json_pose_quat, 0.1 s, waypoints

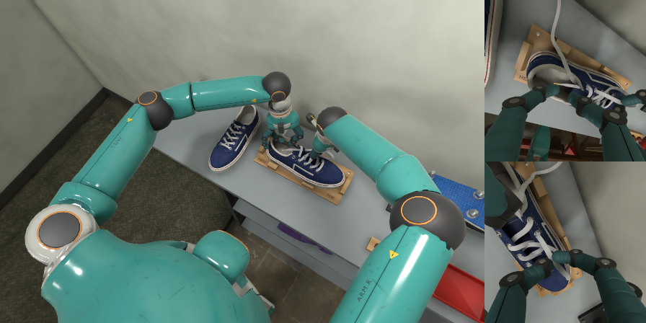R 577 -50 894, 23 5 -97, 91 -35 20, 15, tips 0 -17 146, 12 -8 133, -12 37 146. L 538 55 901, -3 -18 -98, 42 -90 15, 36, tips 0 12 145, 12 -16 148, -12 -64 147. Base. Camera 144 -131 1693, 31 31 -90, 54 -84 -10
{"right": {"position": [0.577, -0.050, 0.894], "rotation": [0.046, 0.816, 0.566, 0.109], "gripper": 0.015, "thumb": [0.000, -0.017, 0.146], "index": [0.012, -0.008, 0.133], "middle": [-0.012, 0.037, 0.146]}, "left": {"position": [0.538, 0.055, 0.901], "rotation": [0.084, 0.973, 0.212, -0.032], "gripper": 0.036, "thumb": [0.000, 0.012, 0.145], "index": [0.012, -0.016, 0.148], "middle": [-0.012, -0.064, 0.147]}, "base": [0.000, 0.000, 0.000]}

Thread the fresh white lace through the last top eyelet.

{"right": {"position": [0.577, -0.051, 0.894], "gripper": 0.014, "thumb": [0.000, -0.016, 0.145], "middle": [-0.012, 0.038, 0.146]}, "left": {"position": [0.536, 0.059, 0.901], "rotation": [0.083, 0.990, 0.107, -0.029], "gripper": 0.034, "thumb": [0.000, 0.012, 0.146], "index": [0.012, -0.012, 0.147], "middle": [-0.012, -0.065, 0.147]}}
